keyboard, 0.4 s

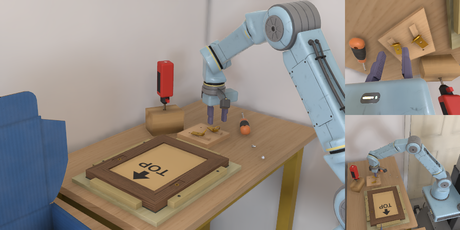R 129 490 1214, 0 100 1, -88 1 -47, 38. Camera 543, 1 37 93, 100 -2 0

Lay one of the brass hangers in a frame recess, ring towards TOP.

> d1 f11 w1
